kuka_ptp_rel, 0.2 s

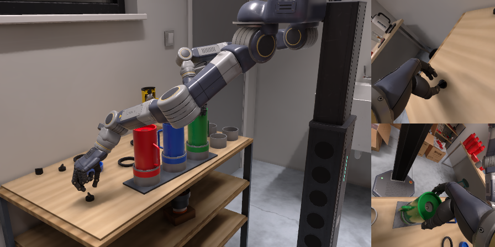R joints 12 78 -92 67 117 -86 -96, 417 16 231, 0 1 -100, -85 53 0, 86, tips 15 -7 124, 24 96 125, 6 93 125, -10 40 66, -22 39 59. L joints 64 60 -99 59 26 -59 86, 521 521 67, 0 0 -100, -42 -91 0, 24, tips 15 -27 124, 24 -66 125, 6 -66 126, -10 -40 66, -21 -39 60. Torso joints 669. Base. Camera -345 1141 615, 56 -77 -31, -81 -59 -1

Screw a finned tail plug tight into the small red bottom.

R: GRIP(47.4)
R: SET_thumb({thumb_x 1.5, thumb_y 34.2, thumb_z -0.2})
R: SET_index({index_x -1.2, index_y -17.1, index_z 0.5})
R: SET_middle({middle_x -0.1, middle_y -14.5, middle_z -1.6})
R: SET_ring({ring_x 0.1, ring_y -0.1, ring_z -1.4})
R: SET_little({little_x 0.0, little_y 0.8, little_z -1.6})
